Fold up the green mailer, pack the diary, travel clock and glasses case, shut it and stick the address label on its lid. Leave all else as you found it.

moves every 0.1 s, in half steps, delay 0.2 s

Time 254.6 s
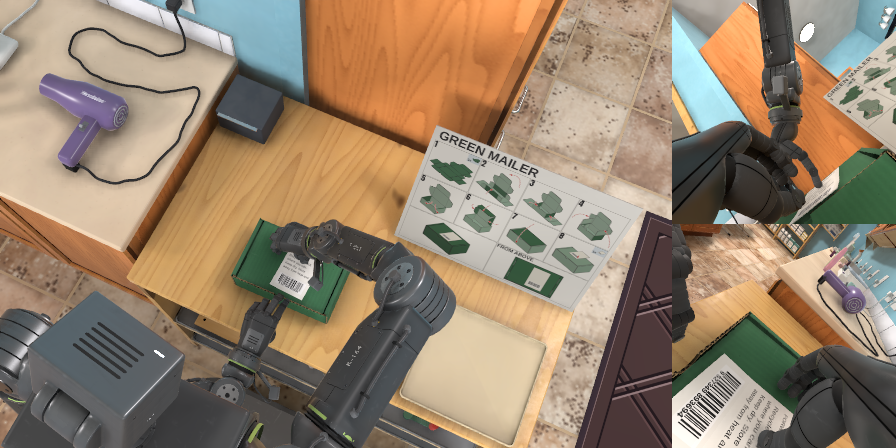C570 R479843355500600501411499546043t512514604i518569605m502569605r490569602l477571592e529744307 L474838326535556575476583450013t514473604i520448605m506447605r492466555l482468550e380819274

hold
Rt493500500
Rt493499500 L502502507
L502504507
Rt493498499
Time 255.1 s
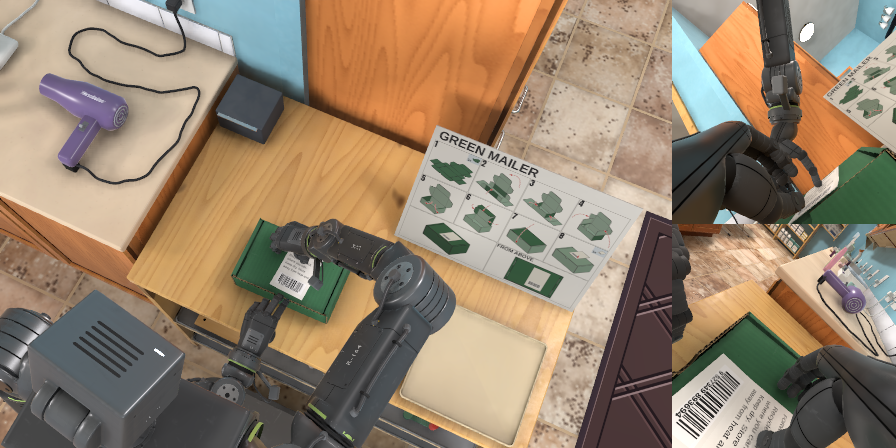C570 R479843355500600501411499546043t513513605i518569605m503569605r490569602l477571592e529744308 L474838326535556575476583450014t513474605i520448605m506447605r492466555l482468550e379819274

hold
hold
Rt493498500m501501501
Rt492498500
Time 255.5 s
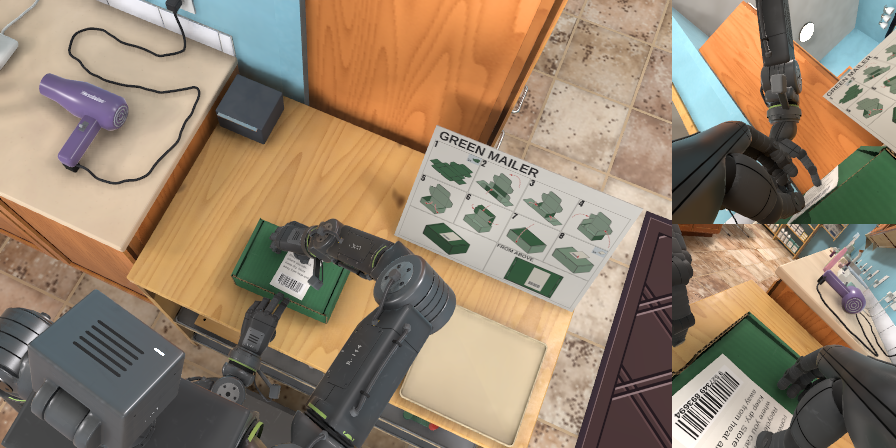C570 R479843356499600501411499546043t513512604i518569605m503568605r490569602l477571592e529745308 L475838327535556575476583450014t513474605i520448605m506447605r492466555l482468550e380819274

R503518500t492497500 Lt500502500i500498500m500498500
R501514493506498512500m501502501 L494498501t500507500i500492500m500493500
R498510483511496524500 L487494500t500507500i500492500m500493500
R499506476516498535500t493497500 L480492497
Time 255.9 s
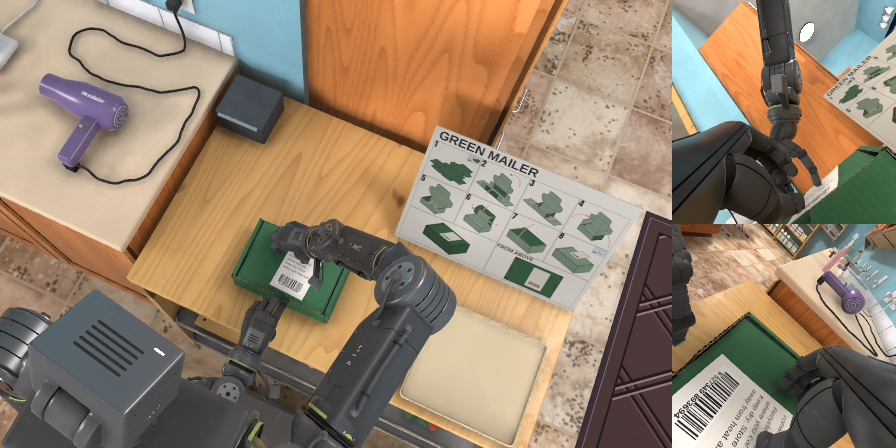C570 R479843356499600501411499546044t513512604i518569605m504568605r490569602l477571592e529745307 L475838327535556575476583450017t513475605i520447605m506446605r492466555l482468550e380819274

R498504470519502540500t496497501m499499500 L478492495500498500500e476496501
R498504468521506542500t500497501m499499499 L475490496t500501500
R496504463521508542500t505497501 L475490496
R494504459520510539500t509496502 L474490495
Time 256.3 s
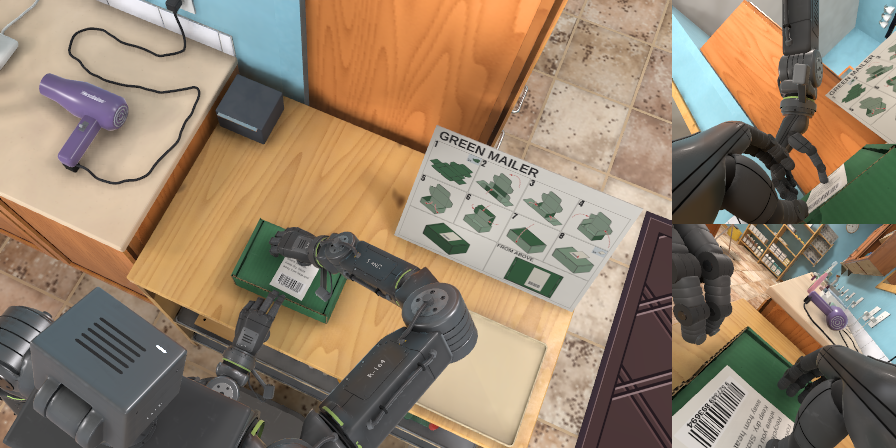C570 R478842352482598509413480545045t502512603i518569605m504569606r490569602l477571592e539753299 L471837327535556575476583449029t512481605i520440605m506440605r492466555l482468550e377818273

R491504457518512535500t512495502 L474490495
R489504456516514531500t513494502 L472490493
R488504454515514527500t515492502 L474490495501498498500
R486504453513516526500t514491501 L474492495
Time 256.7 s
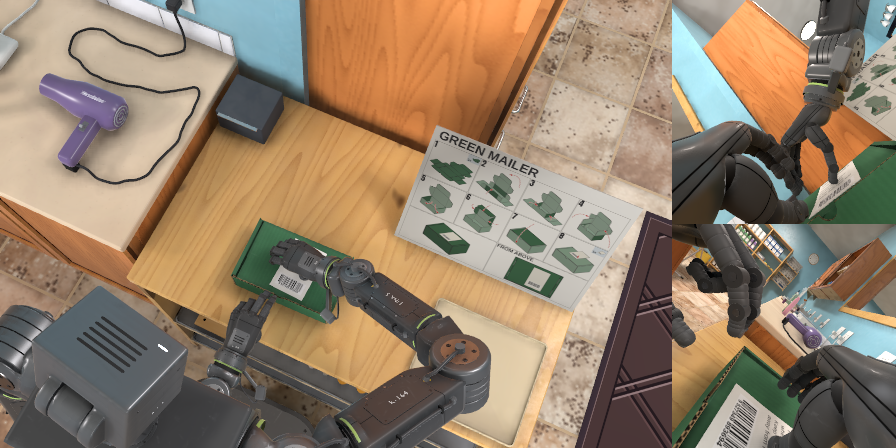C570 R477841347464591522421458545041t504515603i518569605m503569605r490569602l477571592e548768282 L467835326534556575477583449030t512482605i520439605m506440605r492466555l482468550e372817273

R486504453513514523500t512490501 L475492496
R490504464510512516500t509489500 L481492495
Rt505489500
Rt503488500
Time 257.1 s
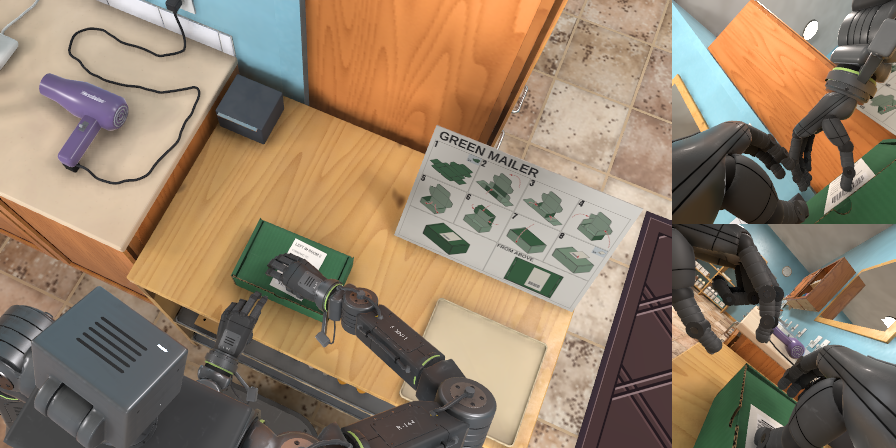C570 R474841340455584532431445548042t516514605i518569605m503569605r490569602l477571592e549779267 L463834325534556576477583449030t512482605i520439605m506440605r492466555l482468550e369816272

Rt501488500 L497500500
R498504499499500502500t500488500
Rt499487500
Rt498487500
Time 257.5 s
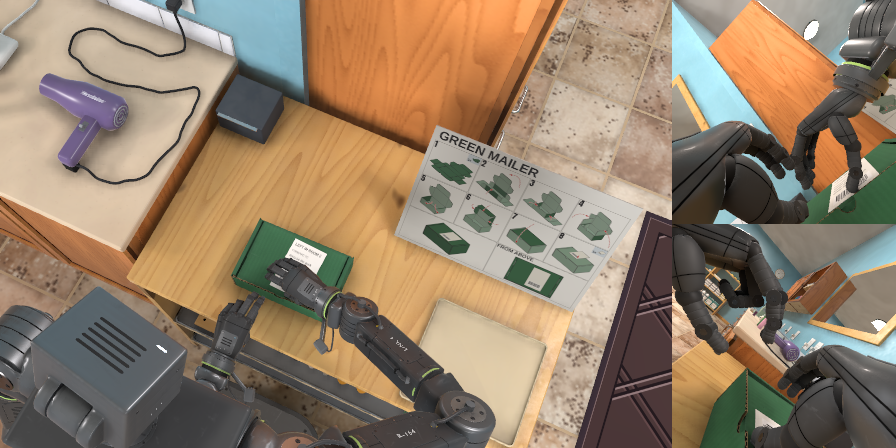C570 R474840339454582534433443548043t518513605i518569605m503569605r490569602l477571592e549782262 L462834325534556576477583449030t512482605i520439605m506440605r492466555l482468550e367816272

Rt497487500
Rt496486499
Rt496486499
Rt495486499 L500498497
Rt495486499 L498498496
Rt494486499
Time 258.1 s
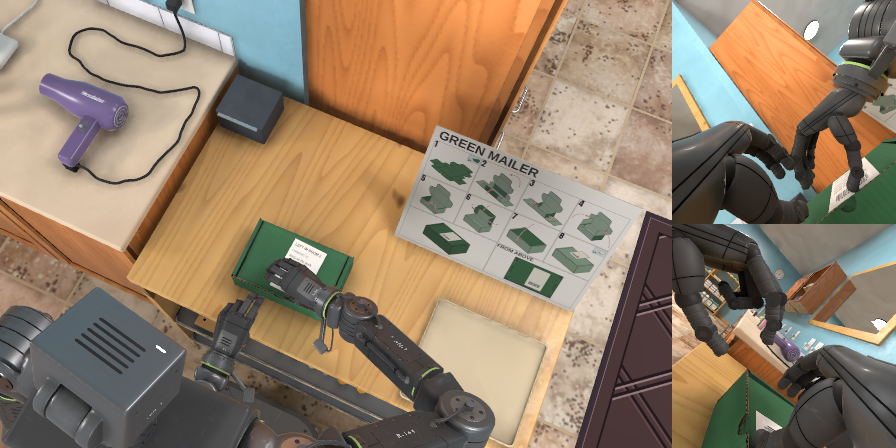C570 R474840338453582534434443548044t516512604i518569605m503569605r490569602l477571592e549782263 L462834325534555576477583449030t512482605i520439605m506440605r492466555l482468550e367816272

hold
Rt494487499
Rt494488499
Rt493488499
R507492501500504500500t493489499 L495498503t500504500i500496500m500496500
R519462502500510500500t494490499 L477492513t500508500i500492500m500492500
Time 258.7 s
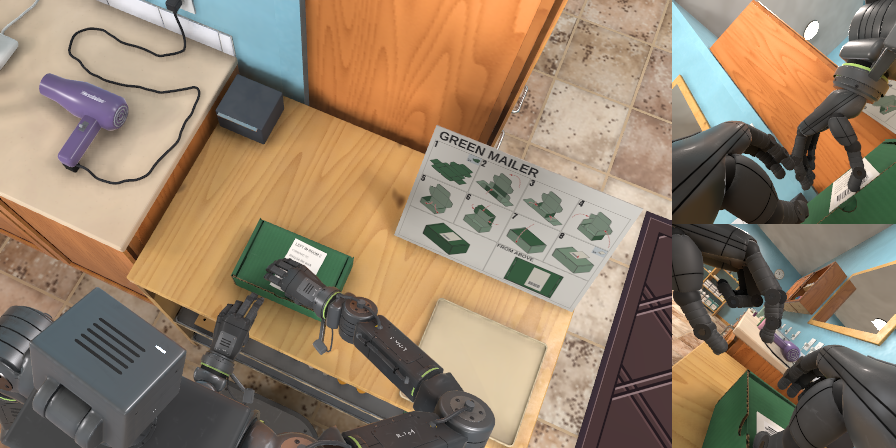C570 R474840338453582533434443548045t514511604i518569605m503569605r490569602l477571592e549782263 L462833324534555576477583449030t512482605i520439605m506440605r492466555l482468550e367816272

R538438500500516500500 L458486521
R565432485500518500500t500501500 L446482526t500505500
R589444471500520500500t503507501 L442482525
R605454463500518500500t504507501 L442482525
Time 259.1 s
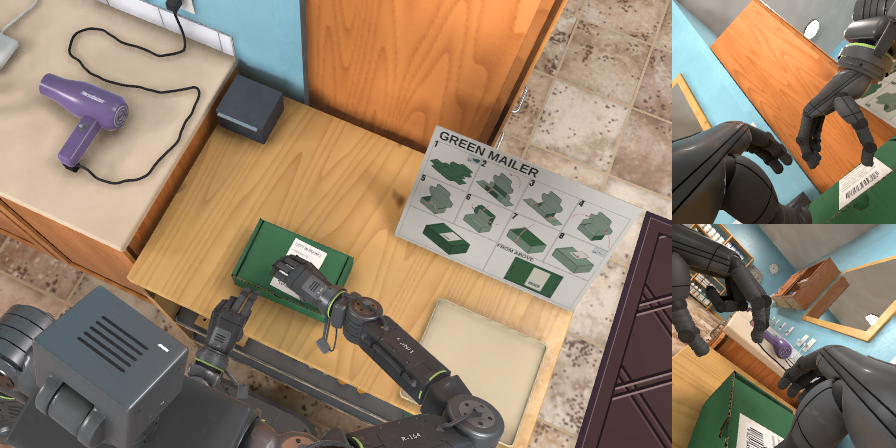C570 R478834339456582536437443552054t509502603i518569605m503569605r490569602l477571592e551780260 L458832327534556576477583449044t512488605i520432605m506432605r492466555l482468550e364815272

R611458463502518501500t503505501 L443482527
R611460463502518501500 L443482527e449478523
R597466467500516500500 L449484526
R563476478 L465488516
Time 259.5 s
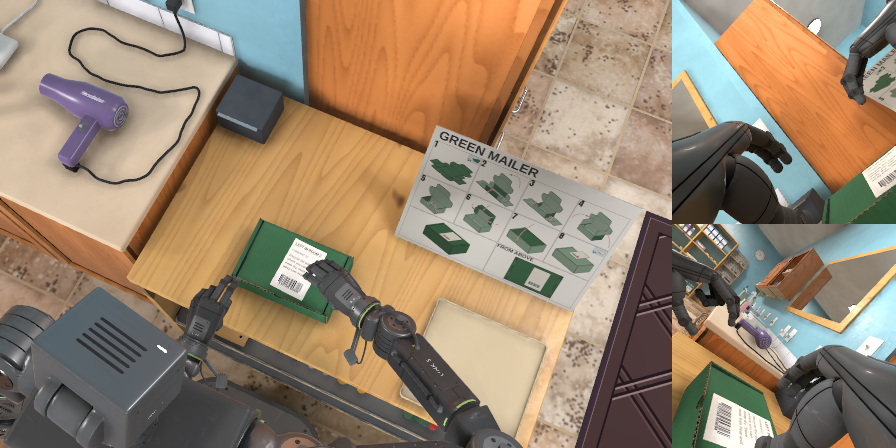C570 R496826333460582541443443559047t512509604i518569605m503569605r490569602l477571592e557770247 L449829332534556576477583449046t512490605i520432605m506432605r492466555l482468550e355811275

R527488488500504500500
hold
hold
hold
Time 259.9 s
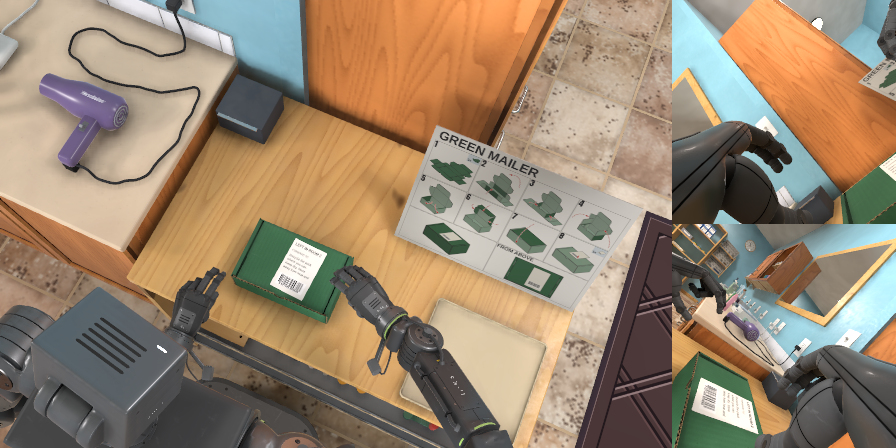C570 R506822330462582543446443562046t512510604i518569605m503569605r490569602l477571592e559764237 L443827334534556576477583449046t512490605i520432605m506432605r492466555l482468550e349809278

hold
hold
hold
hold
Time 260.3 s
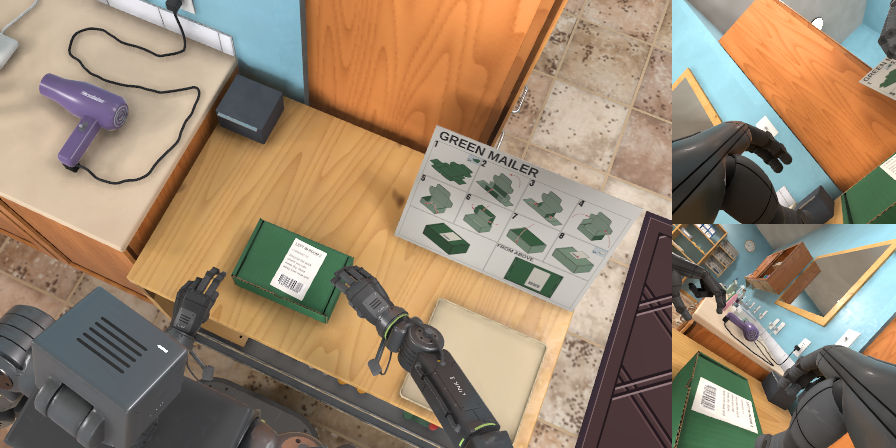C570 R506822329462582543446442562046t512510604i518569605m503569605r490569602l477571592e559764237 L443827334534556576477583449046t512490605i520432605m506432605r492466555l482468550e349809278

hold
hold
hold
hold
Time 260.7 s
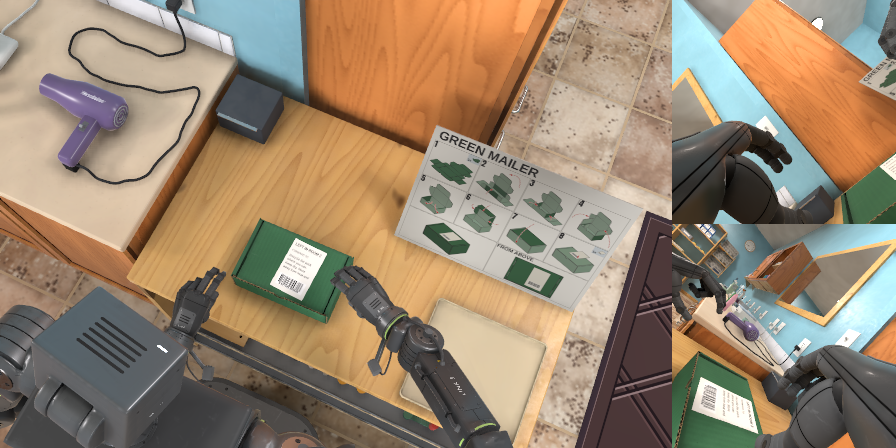C570 R506822329462582543446443562046t512510604i518569605m503569605r490569602l477571592e559764237 L443827334534556576477583449046t512490605i520432605m506432605r492466555l482468550e349809278

done
